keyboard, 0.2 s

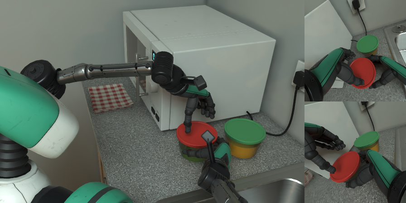R 149 560 667, -43 42 80, 88 0 48, 92, tips 15 -7 124, 21 102 125, 4 99 125, -13 94 122, -28 95 107. L 141 488 693, 14 98 -11, -73 3 -68, 87, tips 15 4 124, 21 -98 125, 4 -98 126, -13 -97 122, -28 -97 106. Camera 603, 0 52 85, 100 -1 0

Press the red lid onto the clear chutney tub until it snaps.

R> d13 r7 s23 z4 thumb 0 -4 -1 index 0 3 -1 middle 0 4 0 ring 0 5 0 little 0 4 -2 L> a3 r20 s9 z9 thumb 0 2 0 index 0 -2 0 middle 0 -2 0 ring 0 -3 0 little 0 -3 -2
